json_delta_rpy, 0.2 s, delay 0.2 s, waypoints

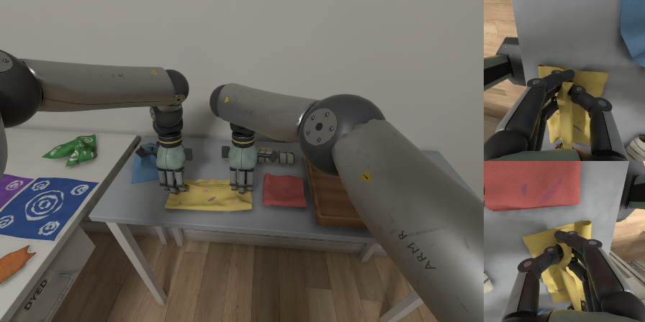R 612 48 36, -18 -1 -98, -98 2 18, 0, tips 0 -8 145, 23 -6 144, 0 7 149, -23 -5 144. L 593 240 36, -19 1 -98, 98 0 -19, 0, tips 0 9 145, 23 7 144, 0 -6 148, -23 6 143. Base. Camera 141 9 551, 75 7 -66, 9 -100 0

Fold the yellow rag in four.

{"right": {"position": {"x": -4.1, "y": 0.2, "z": 14.9}, "rotation": {"roll": 0.5, "pitch": 1.5, "yaw": 0.4}, "thumb": {"thumb_x": 0.0, "thumb_y": 11.1, "thumb_z": -5.5}, "index": {"index_x": 0.0, "index_y": -0.3, "index_z": -0.2}, "middle": {"middle_x": 0.0, "middle_y": -14.2, "middle_z": -6.3}, "ring": {"ring_x": 0.0, "ring_y": -0.9, "ring_z": -0.5}}, "left": {"position": {"x": -3.9, "y": -0.7, "z": 13.3}, "rotation": {"roll": -0.2, "pitch": 0.8, "yaw": -0.2}, "thumb": {"thumb_x": 0.0, "thumb_y": -12.2, "thumb_z": -5.9}, "index": {"index_x": 0.0, "index_y": 0.5, "index_z": -0.6}, "middle": {"middle_x": 0.0, "middle_y": 12.4, "middle_z": -5.4}, "ring": {"ring_x": 0.0, "ring_y": 0.5, "ring_z": -0.3}}, "base": {"forward": 0.7, "left": -0.5, "turn_left": 0.0}}
